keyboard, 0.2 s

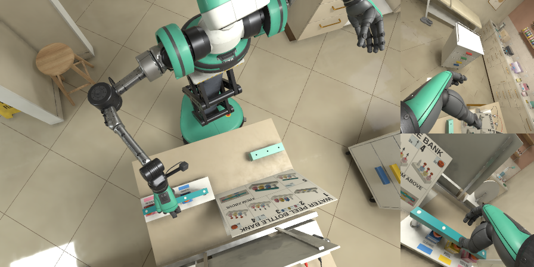R -105 894 -29, 2 100 -7, 33 -7 -94, 37, tips 15 21 124, 23 73 126, 6 73 126, -10 40 62, -21 40 55. L 522 566 440, 4 34 -94, -88 -44 -19, 96, tips 15 12 123, 21 -106 124, 4 -106 125, -13 -107 122, -28 -104 102. Base. Camera 1110, 0 96 27, 100 0 0

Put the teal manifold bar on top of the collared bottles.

R> d1 r38 k5 z11 thumb 0 -2 0 index 0 3 0 middle 0 2 0 ring 0 0 1 little 0 0 3
